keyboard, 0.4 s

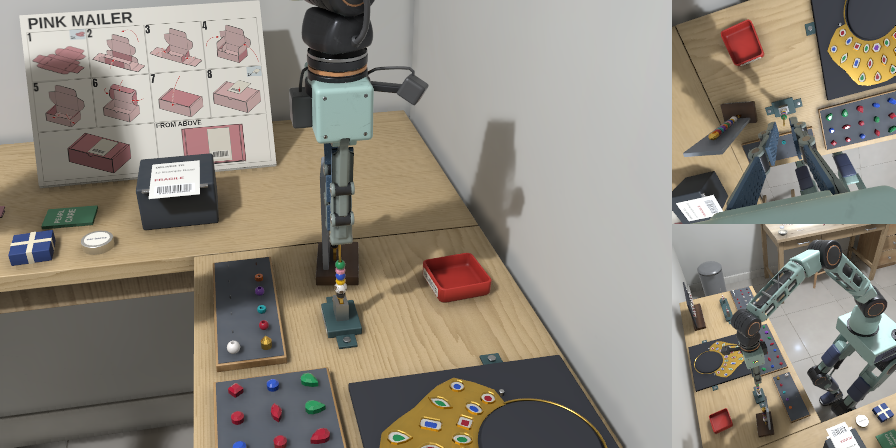R -6 439 722, -1 100 0, 17 0 -99, 22. Base. Camera 594, -1 52 85, 100 2 0

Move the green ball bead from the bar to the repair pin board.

> d1 f40 s1
